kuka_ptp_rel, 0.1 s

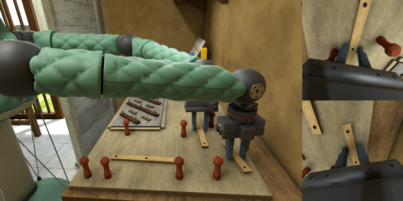R joints 89 9 -107 36 -77 79 97, 1083 -110 29, 0 0 -100, 95 31 0, 30. L joints 86 17 -96 62 90 -82 -35, 983 33 29, 0 0 -100, -99 -16 0, 30. Torso joints 604. Camera 969 -577 387, -24 89 -37, 97 24 -7

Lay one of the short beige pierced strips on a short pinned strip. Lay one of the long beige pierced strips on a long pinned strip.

R: PTP_REL {A1 -0.07, A2 -0.17, A3 0.03, A4 -0.40, A5 0.03, A6 0.06, A7 -0.22}
